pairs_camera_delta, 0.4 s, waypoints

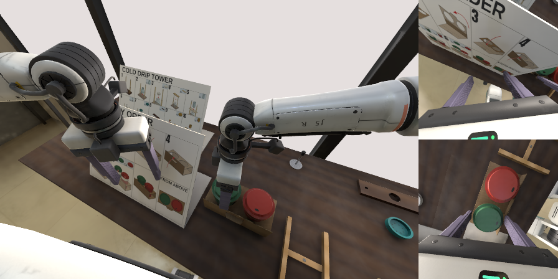R 53 143 474, 1 69 72, -24 70 -67, 96. L -180 91 399, 0 68 73, 99 -9 9, 89. Base. Camera 541, 0 -69 -73

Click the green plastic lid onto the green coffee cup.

R: position x=+0 y=-7 z=-7 | L: position x=+0 y=+0 z=+0
